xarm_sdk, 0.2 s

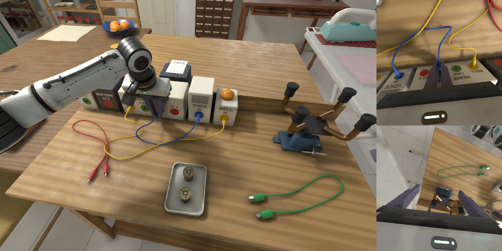R 406 -368 210, 34 7 -94, -21 98 0, 128. L 591 205 49, 28 0 -96, -1 100 0, 11. Base. Head 10 47. Camera 148 14 488, 67 12 -73, 18 -98 0
right.set_servo_cartesian([406.5, -368.2, 210.3, -179.8, 20.1, -168.1])
right.set_gripper_position(850)
left.set_servo_cartesian([591.5, 205.2, 49.1, 179.9, 16.6, -179.6])
left.set_gripper_position(73)
base.move(0.0, 0.0, 0.0)
head.move(10.1, 47.0)

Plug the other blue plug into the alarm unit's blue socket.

right.set_servo_cartesian([407.1, -368.1, 210.0, -179.9, 20.1, -168.1])
left.set_servo_cartesian([594.7, 205.1, 48.9, 179.9, 17.1, -179.6])
left.set_gripper_position(40)
base.move(0.1, 0.0, 0.0)
